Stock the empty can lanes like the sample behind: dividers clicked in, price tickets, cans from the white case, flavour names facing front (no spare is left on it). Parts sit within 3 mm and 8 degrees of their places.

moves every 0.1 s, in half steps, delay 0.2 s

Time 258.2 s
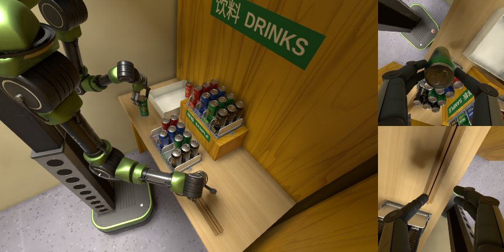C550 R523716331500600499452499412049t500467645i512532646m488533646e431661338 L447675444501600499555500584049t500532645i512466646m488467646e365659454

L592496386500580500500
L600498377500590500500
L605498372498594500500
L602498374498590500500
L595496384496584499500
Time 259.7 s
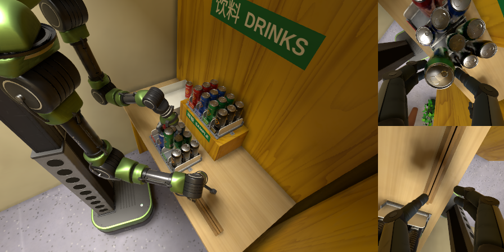C550 R523716331500600499452499412049t500467645i512532646m488533646e431661338 L487690396498600500598502479049t500532645i512466646m488467646e399661440

L496552503
L496528503
hold
hold
hold
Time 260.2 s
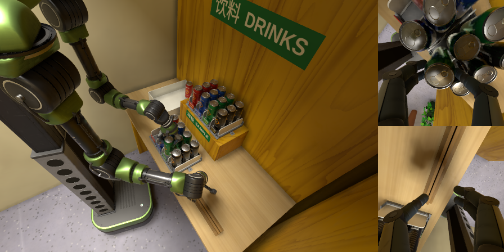C550 R523716331500600499452499412049t500467645i512532646m488533646e431661338 L486706396498600500598502479049t500532645i512466646m488467646e395661442

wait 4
L498496502
hold
hold
L499504504
L499512504
L499524504
L499530504
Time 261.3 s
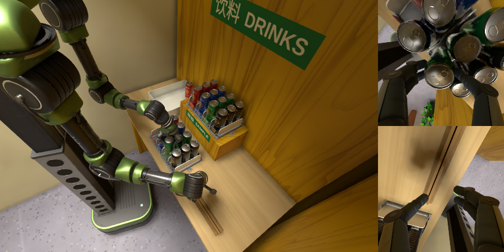C550 R523716331500600499452499412049t500467645i512532646m488533646e431661338 L487707397498600500598502479049t500532645i512466646m488467646e395661442

L498530502
L496524503
L496516501
hold
hold
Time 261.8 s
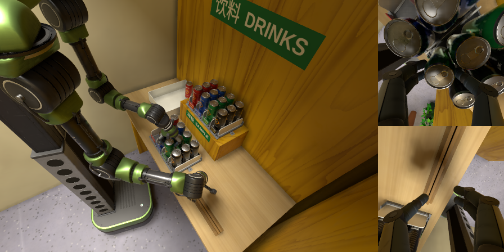C550 R523716331500600499452499412049t500467645i512532646m488533646e431661338 L487713397498600500598502479049t500532645i512466646m488467646e395661442

hold
L496502503t500490498i500510498m500509498
Lt500500501i500501500m500501500
Lt500501500i500498500m500499500
L496496503t500502500i500497500m500497500
L498476502t500503499i500496500m500496500
L498450502500498500500t500508500i500492500m500492500
L499420506500490498500t500511500i500492500m500491500
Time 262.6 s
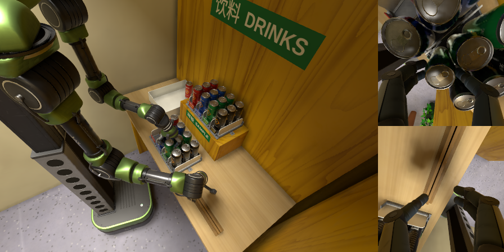C550 R523716331500600499452499412049t500467645i512532646m488533646e431661338 L487714397498600500598502479053t500535645i512464646m488465646e394661442

L501404516500480498500t500508500
L505402538500474500500
L510412559500470500500t500501500
L513434573502468500500
L515454583502464500500
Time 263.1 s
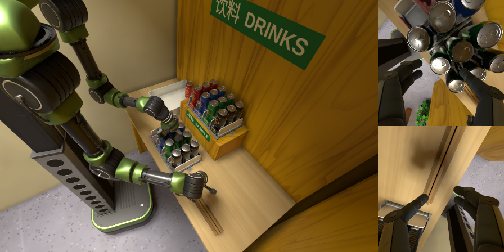C550 R523716331500600499452499412049t500467645i512532646m488533646e431661338 L487699399499600500599501488073t500546645i512456646m488456646e396661442

L517472597502450500500
L520482612502438500500
L525490632502434500500
L528494647502438500500
L530498659502442500500
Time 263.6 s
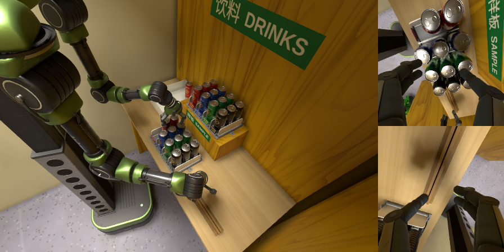C550 R523716331500600499452499412049t500467645i512532646m488533646e431661338 L491689418499600500598501519073t500546645i512456646m488456646e397661443

L531498663502444500500
L531500663502444500500
L530498661502444500500
L530500661502444500500
L532498661502444500500
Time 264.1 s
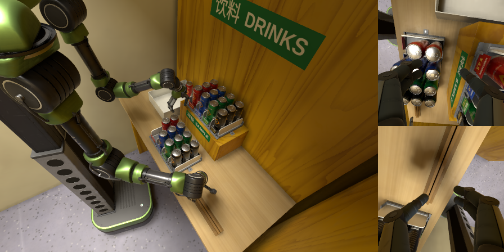C550 R523716331500600499452499412049t500467645i512532646m488533646e431661338 L498688450499600499580501559073t500546645i512456646m488456646e403660446

L533498663504444499500
L533498663504444499500
L531500663504444499500
L530500661502444500500
L529500655502440498500
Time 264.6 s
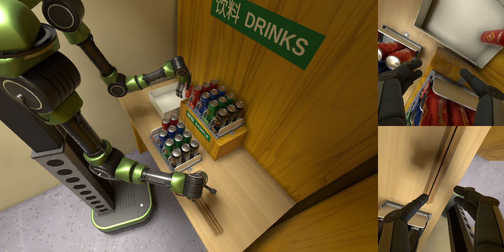C550 R523716331500600499452499412049t500467645i512532646m488533646e431661338 L505688485499600500549501587073t500546645i512456646m488456646e415657453

L528500645502436498500
L523504622502438498500
L520508600502444500500
L516520589502458500500
L515532585502470500500
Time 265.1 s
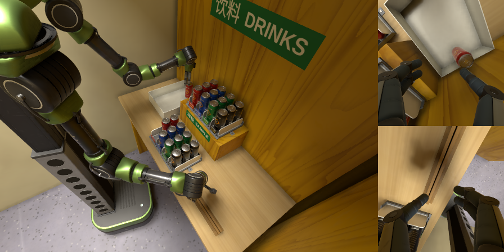C550 R523716331500600499452499412049t500467645i512532646m488533646e431661338 L512689517500600500506501600073t500546645i512456646m488456646e432648466

L511548571502476500500
L509560551502478500500
L503562528
L500556510
L498536500500498498500
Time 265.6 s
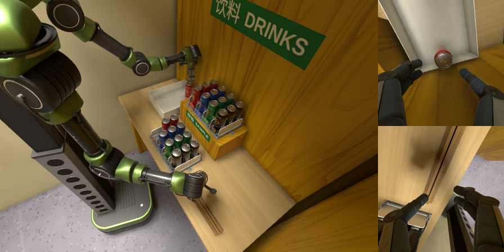C550 R523716331500600499452499412049t500467645i512532646m488533646e430661338 L515697534499600500481500598073t500546645i512456646m488456646e442638476

hold
hold
hold
hold
hold
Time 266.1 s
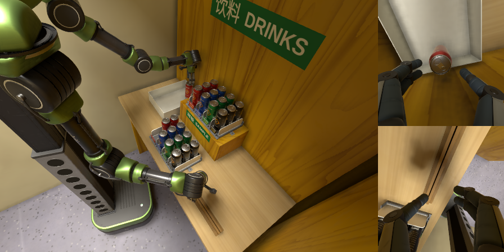C550 R523716331500600499452499412049t500467645i512532646m488533646e430661338 L515705535500600500478500598073t500546645i512456646m488456646e443635478

hold
L498498498
L497498496
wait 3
L498518498500496500500t500495500i500504500m500505500
L498536498502492500500t500494500i500505500
L498548498i500505500m500505500
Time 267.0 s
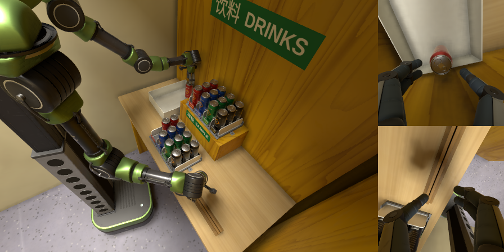C550 R523716331500600499452499412049t500467645i512532646m488533646e431661338 L515705535500600500478500598073t500546645i512456646m488456646e443636478

L498548500t500495500i500505500m500505500
L498540500t500495500i500505500m500505500
L496528499t500495500i500505500m500505500
L498514498t500495500i500505500m500505500
Lt500495500i500505500m500505500
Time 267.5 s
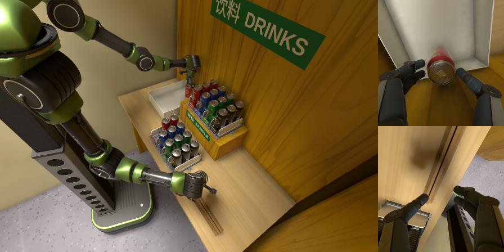C550 R523716331500600499452499412049t500467645i512532646m488533646e431661338 L515714535500600501475499597059t500538645i512462646m488463646e446632479

Lt500501500i500505500m500505500
Lt500497500i500503500m500502500
Lt500488498i500508499m500507499
Lt500479495i500513497m500513497
Lt500478494i500515497m500515497
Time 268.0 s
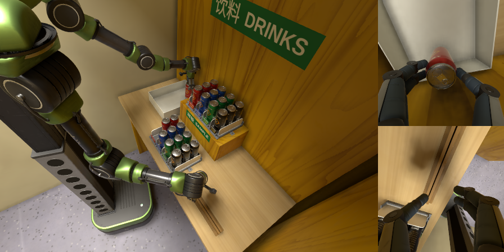C550 R523716331500600499452499412049t500467645i512532646m488533646e430661338 L515716535500600501475499597052t500536645i512467647m488467646e447631479

Lt500478494i500517496m500517496
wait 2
L496470501
L496440501
L498398500
L498366498
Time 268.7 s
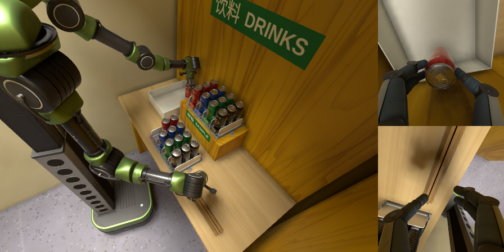C550 R523716331500600499452499412049t500467645i512532646m488533646e431661338 L515715535500600501475499597049t500533645i512467647m488467646e447632479

L497348496
L497344496
L495362495
L490386492
L476420478498506500500
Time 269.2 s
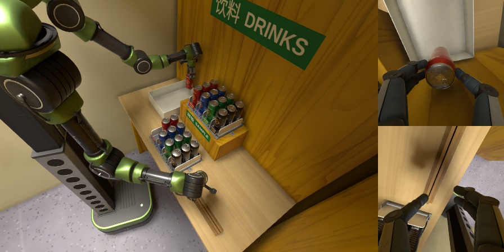C550 R523716331500600499452499412049t500467645i512532646m488533646e430661338 L515689535500600501475499597049t500533645i512467647m488467646e443636477

L459448461498512500500
L432472439498520500500
L412486418500526502500
L393494401500530502500
L383496389500534502500
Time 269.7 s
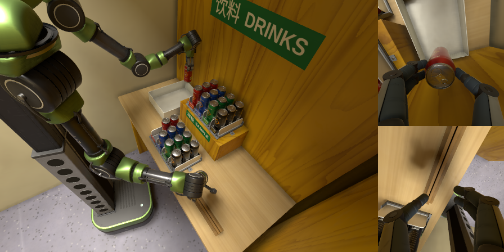C550 R523716332500600499452499412049t500467645i512532646m488533646e430661338 L510673529500600500480500598049t500533645i512467647m488467646e438641474

L376498384500536500500
L376498382498536500500
L376498382498536500500
L378498381498536502500
L390498371500538502500
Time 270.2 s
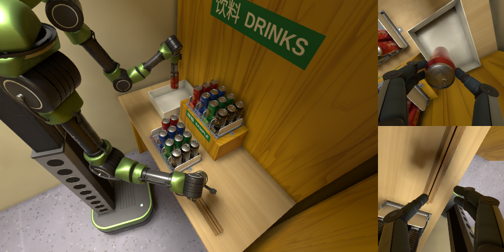C550 R523716331500600499452499412049t500467645i512532646m488533646e431661338 L486672506500600501505499600049t500533645i512467647m488467646e414657459

L406498360500540502500
L437498349498540500500
L464498340498538500500
L489500333498538500500
L503500333498536500500
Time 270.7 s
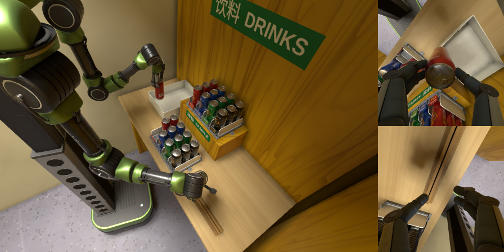C550 R523716331500600499452499412049t500467645i512532646m488533646e431661338 L464672478500600502532499595049t500533645i512467647m488467646e386662447

L510500336498536500500
L509500346498532500500
L509504368498528500500
L506514395496520501500
L504536428496500501500
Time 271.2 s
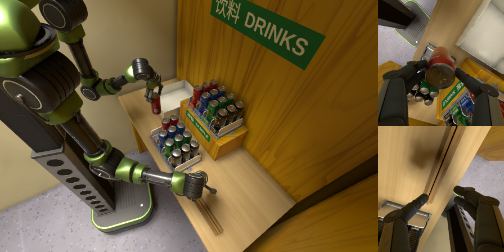C550 R523716331500600499452499412049t500467645i512532646m488533646e431661338 L464672444500600502556498583049t500533645i512467647m488467646e383662448

L503560457498478500500
L500590480498456500500
L499610494500446498500
L498616500500446498500
L498608500500452498500
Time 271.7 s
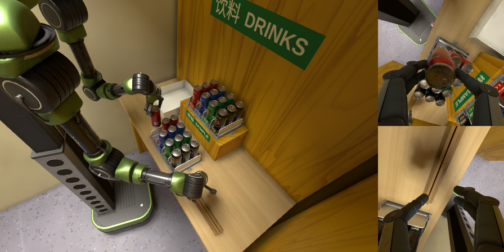C550 R523716331500600499452499412049t500467645i512532646m488533646e431661338 L465682429499600501553500585049t500533645i512467647m488467646e385662447

L498588500500462500500
L498566500500470500500
L498538500
hold
hold
